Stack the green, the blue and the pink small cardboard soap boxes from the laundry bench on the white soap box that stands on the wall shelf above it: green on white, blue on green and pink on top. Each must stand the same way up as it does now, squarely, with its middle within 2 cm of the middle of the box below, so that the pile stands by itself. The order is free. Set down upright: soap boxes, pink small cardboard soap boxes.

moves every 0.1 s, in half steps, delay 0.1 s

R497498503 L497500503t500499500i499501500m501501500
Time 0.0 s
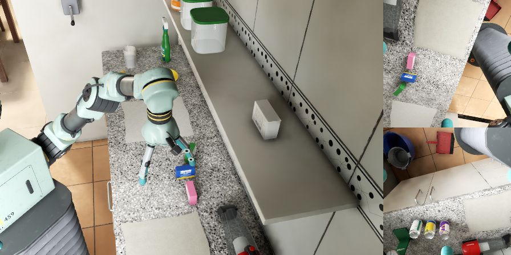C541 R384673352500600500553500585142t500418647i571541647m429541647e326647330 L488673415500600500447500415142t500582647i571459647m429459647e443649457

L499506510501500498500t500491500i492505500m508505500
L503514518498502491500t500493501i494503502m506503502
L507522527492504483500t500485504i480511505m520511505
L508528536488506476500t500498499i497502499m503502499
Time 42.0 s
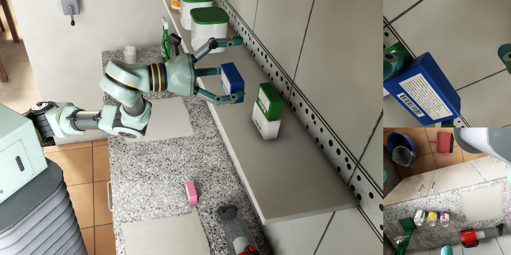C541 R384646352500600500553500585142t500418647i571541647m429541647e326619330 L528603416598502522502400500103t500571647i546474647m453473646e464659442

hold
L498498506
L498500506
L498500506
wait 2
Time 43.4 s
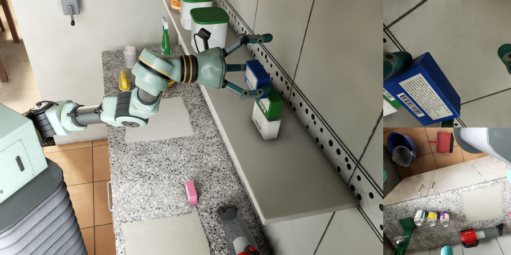C541 R385645353500600500553500585142t500418647i571541647m429541647e326619330 L546605424597509521509400503103t500571647i546474647m453473646e465655449

L543512523499500504500
L532516520498500501500
L518520511
L510518507
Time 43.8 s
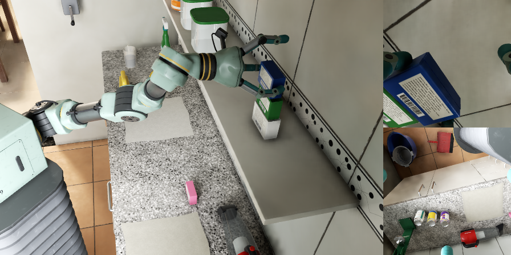C541 R384645352500600500553500585142t500418647i571541647m429541647e326619330 L554608428597512521511401504103t500571647i546474647m453473646e464652451

L501512502
L497502503
hold
hold
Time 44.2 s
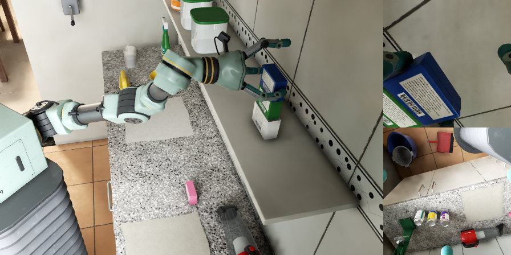C541 R384645353500600500553500585142t500418647i571541647m429541647e326619330 L556610428597512521511401504102t500571647i546474647m453473646e466654452

hold
Li512493500m488493500
Li516491498m483490498
Li518489497m482489497
Li512493498m488493498
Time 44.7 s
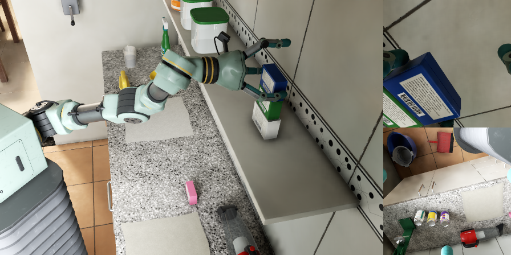C541 R384645352500600500553500585142t500418647i571541647m429541647e326619330 L556610428597512521511401504115t500571647i554470647m445469647e466654452

Li504497501m498498501
Li499500502m503501502
hold
Li497501501m503502501
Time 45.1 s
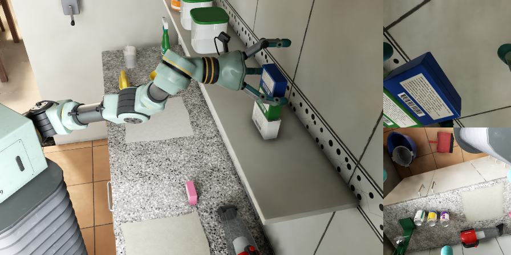C541 R384645352500600500553500585142t500418647i571541647m429541647e326619330 L556610428597512521511401504130t500571647i564463646m436463646e466654452

hold
hold
L479494500
L459488497
L438482490
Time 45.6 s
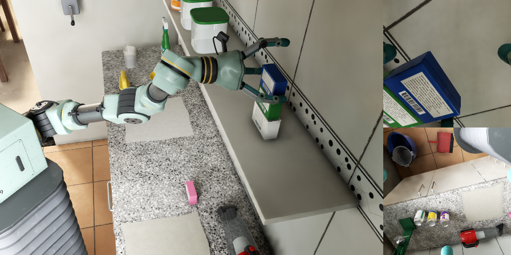C541 R385645353500600500553500585142t500418647i571541647m429541647e326619330 L554610427597512521511401504126t500571647i561464647m438464647e466654452

L423480486
L404486479
L393498475501500498500
L396526472502500494500e509560463
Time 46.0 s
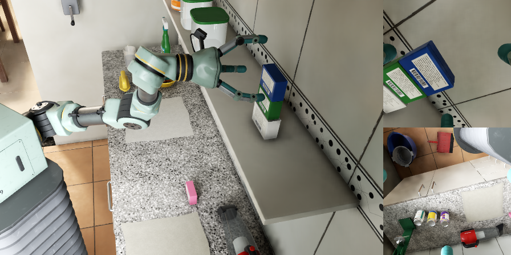C541 R384645353500600500553500585142t500418647i571541647m429541647e326619330 L539607424597511520511401504126t500571647i561464647m438464647e466657449

L404556472500498492500
L415582476500498492500
L423594480500498492500
L433602487500500492500
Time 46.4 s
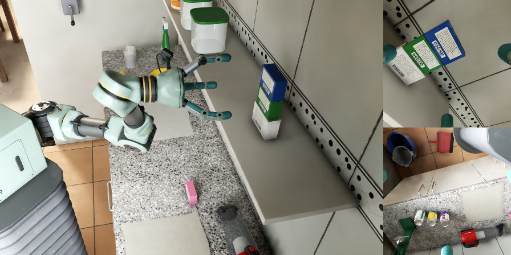C541 R384646352500600500553500585142t500418647i571541647m429541647e326619330 L521618419598506520505400503126t500571647i561464647m438464647e468672442

L440608493500500492500
L449612504500500494500
L457616511499502496500
L471618523501502498500
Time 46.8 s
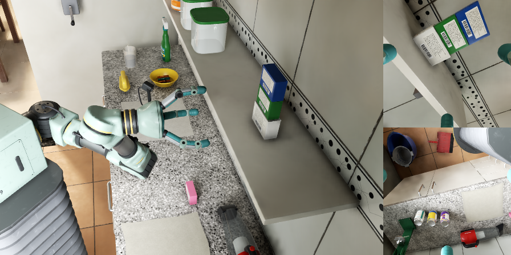C541 R384646352500600500553500585142t500418647i571541647m429541647e326619330 L511638417598500519500400503126t500571647i561464647m438464647e468696437

L480618532501502498500e487624532
L489616538500502500500e487618546
L492616541e485610560
L497616545499502502500
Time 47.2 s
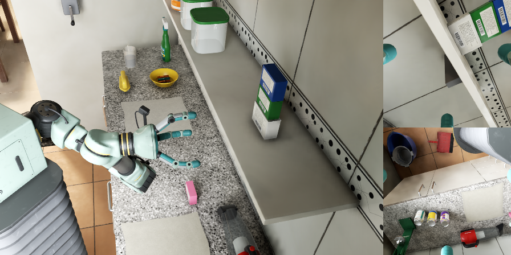C541 R384645352500600500553500585142t500418647i571541647m429541647e326619330 L507661423599499517499400503126t500571647i561464647m438464647e465719442

L499614546
L501612548
L501612548
L502612551
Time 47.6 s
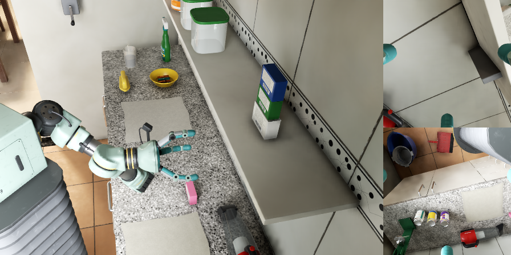C541 R384646352500600500553500585142t500418647i571541647m429541647e326619330 L507683431599500516499400503126t500571647i561464647m438464647e462738458

L500610552
L499610554
L497608555e461542622
L492606558
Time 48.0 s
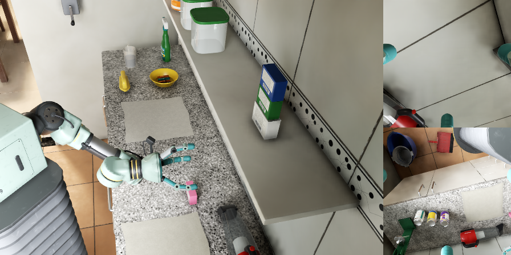C541 R384645353500600500553500585142t500418647i571541647m429541647e326619330 L508704440599500516499400503126t500571647i561464647m438464647e455751479

L489604561502500501500
L484604564502502501500
L479600565
L474598568501504502500
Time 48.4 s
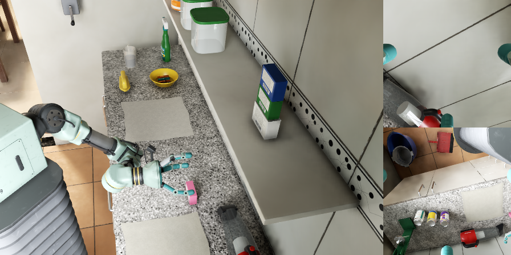C541 R384645353500600500553500585142t500418647i571541647m429541647e326619330 L506724452599499515499400502126t500571647i561464647m438464647e446756503

L471594571501504502500
L469594572501506502500e449468610
L467592572501506502500e455462599
L470590568501506502500e459460584
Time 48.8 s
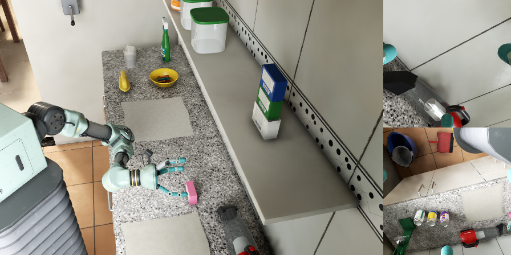C541 R384645353500600500553500585142t500418647i571541647m429541647e327619330 L500743465599500512500400501126t500571647i561464647m438464647e435753525

L473586563501504502500e464466567
L480580555502504501500
L485574544502504501500
L492566533
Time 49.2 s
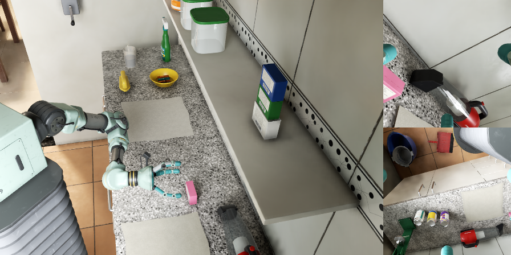C541 R385645353500600500553500585142t500418647i571541647m429541647e327619330 L496759477600501508501400500126t500571647i561464647m438464647e428746539

L500558523
L504546514
L506534508
L503518503499502502500
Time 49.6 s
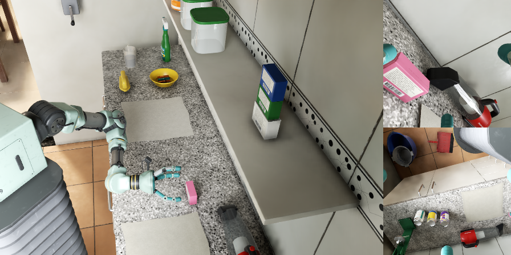C541 R385645353500600500553500585142t500418647i571541647m429541647e327619330 L497770481600501507501400500126t500571647i561464647m438464647e425746541

hold
hold
hold
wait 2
L499496498
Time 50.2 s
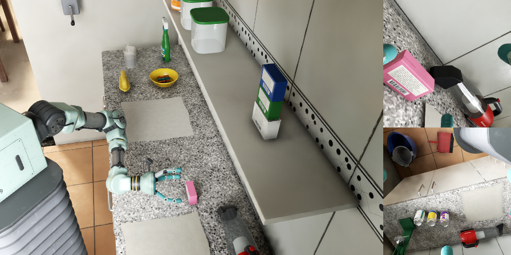C541 R385645353500600500553500585142t500418647i571541647m429541647e327619330 L497772481600502506502400500126t500571647i561464647m438464647e425746541

L499494498
hold
L498496499
hold
hold
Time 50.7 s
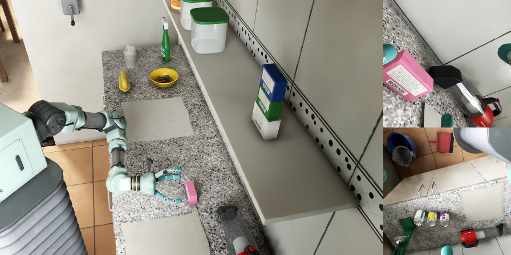C541 R385645353500600500553500585142t500418647i571541647m429541647e327619330 L497772480600502506502400500126t500571647i561464647m438464647e425746541

L510506503501498498500
L524518505501496498500
L536528506
L541534508500498500500
L539534509
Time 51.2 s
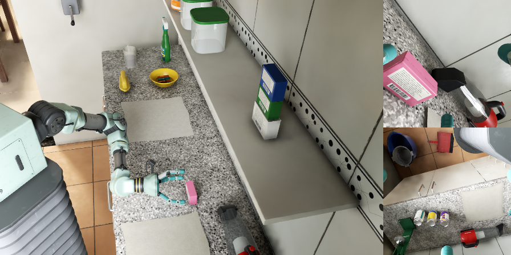C541 R385645353500600500553500585142t500418647i571541647m429541647e327619330 L501775481600501508501400500126t500571647i561464647m438464647e426747539

L533532509
L525524507
L517516505
L510506503
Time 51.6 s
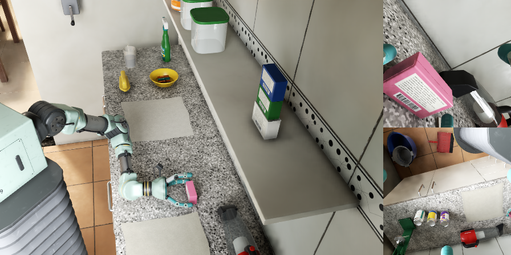C541 R385645353500600500553500585142t500418647i571541647m429541647e327619330 L508782483600501508501400500126t500571647i561464647m438464647e428749537

hold
hold
hold
Li489507501m512507501
hold
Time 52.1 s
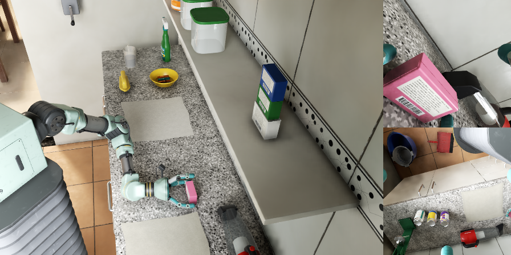C541 R385645353500600500553500585142t500418647i571541647m429541647e327619330 L510783483600501508501400500126t500571647i561464647m438464647e429749536

Li490506500m511506500
Li492505499m508505499
Lm505503499
Li495503499
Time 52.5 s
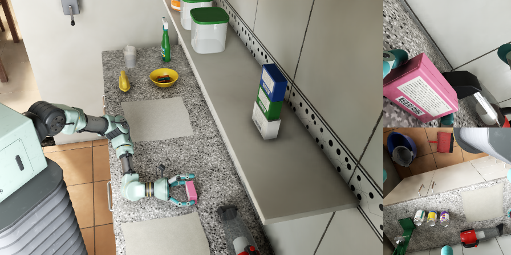C541 R385645353500600500553500585142t500418647i571541647m429541647e327619330 L510783483600502508502400500107t500571647i549472647m452472647e429749536

Li493503499m505502499
Li491504498m507503499
Li489504498m510503499
Li488503499m512503500
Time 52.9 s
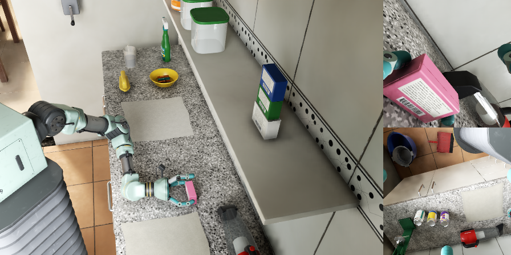C541 R385645353500600500553500585142t500418647i571541647m429541647e327619330 L510783483600502508502400500104t500571647i547474646m452473646e429749536

Li487502500m514503500
Li486500501m517503500
hold
L496490499
